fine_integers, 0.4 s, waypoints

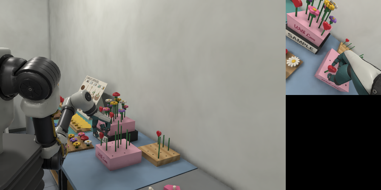R 493 -288 122, 0 0 -100, 55 -84 0, 16, tips 15 25 124, 15 68 126, 6 44 69, -10 41 63, -22 40 57. Base. Camera -632 -452 587, 98 -3 -22, -2 -100 5
49287,-28801,12223,30101,8975,-16,1571,1547,2536,12440,1521,6849,12567,633,4365,6922,-954,4102,6319,-2180,4017,5662,0,0,0

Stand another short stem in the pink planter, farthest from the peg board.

49271,-28806,14214,30100,8975,-12,1060,1545,3021,12441,1520,6248,12567,636,4355,7429,-953,3995,6644,-2084,3914,5974,-2,-5,0
